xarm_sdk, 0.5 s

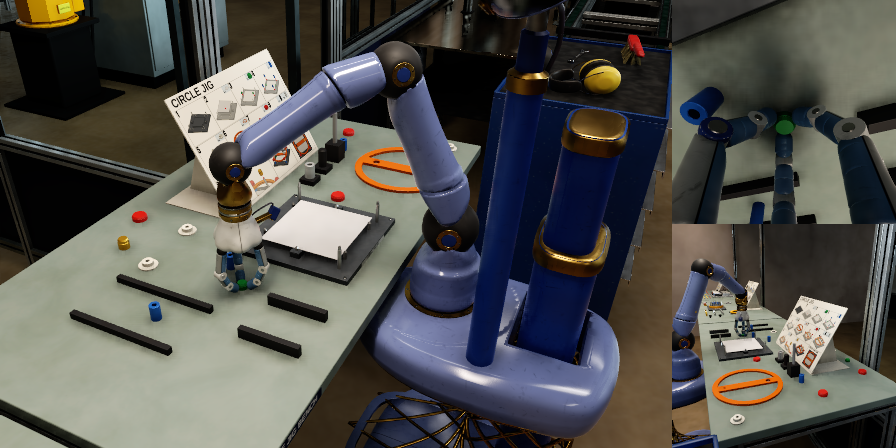R 390 254 15, 0 0 -100, -68 74 0, 19, tips 0 -17 147, 15 9 147, -15 9 147. Base. Camera -189 1045 747, 37 -77 -53, -90 -43 0
arm.set_servo_cartesian([390.2, 254.4, 15.4, -180.0, 0.0, -137.5])
arm.set_gripper_position(111)
arm.move_thumb(0.0, -16.7, 147.2)
arm.move_index(15.2, 8.7, 147.2)
arm.move_middle(-15.4, 8.9, 147.1)
base.move(0.0, 0.0, 0.0)

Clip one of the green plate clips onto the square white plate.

arm.set_servo_cartesian([389.6, 252.1, 29.2, -180.0, -0.1, -137.5])
arm.set_gripper_position(12)
arm.move_thumb(0.0, -11.4, 144.2)
arm.move_index(8.5, 4.8, 143.2)
arm.move_middle(-7.8, 4.6, 143.5)
base.move(0.1, 0.0, 0.0)
